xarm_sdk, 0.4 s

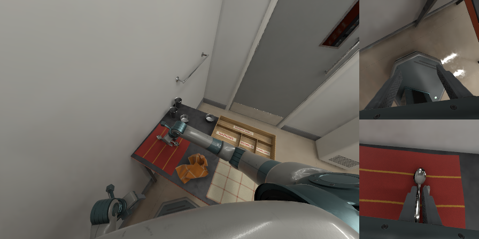R 585 0 834, 35 35 -87, 71 -71 0, 13. L 236 199 804, 13 -14 -98, 48 -86 18, 83. Base. Head -12 50. Camera 128 -16 1589, 62 -13 -77, -21 -98 0
right.set_servo_cartesian([585.0, -0.5, 834.4, -179.8, -30.0, 44.9])
right.set_gripper_position(88)
left.set_servo_cartesian([235.6, 199.1, 804.0, 169.3, -2.3, 29.8])
left.set_gripper_position(549)
base.move(0.0, 0.0, 0.0)
head.move(-12.0, 50.2)

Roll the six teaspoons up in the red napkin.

right.set_servo_cartesian([577.6, -9.8, 866.2, -180.1, -29.6, 45.0])
left.set_servo_cartesian([308.1, 160.8, 848.7, 155.2, -5.3, 36.3])
base.move(0.2, 0.0, 0.0)
